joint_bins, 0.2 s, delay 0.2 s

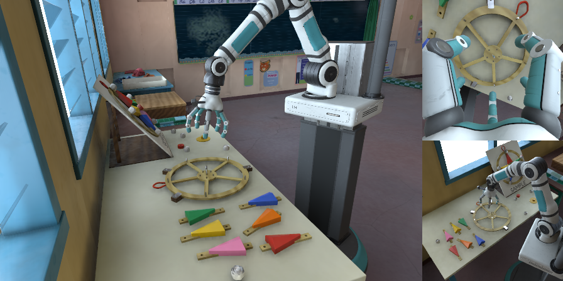R joints 18 23 109 0 36 115, 587 -170 235, 20 -7 -98, -67 -74 -8, 125, tips 0 -70 147, 67 -22 147, 41 57 147, -41 57 147, -67 -22 147. Torso joints 724. Base. Camera 1231 657 610, -58 -72 -37, -77 64 -5

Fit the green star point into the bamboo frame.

128 129 128 128 127 128 202 128 128 128 128 128 128 128 128 128 128 128 128 128 128 128 128 128 128 128
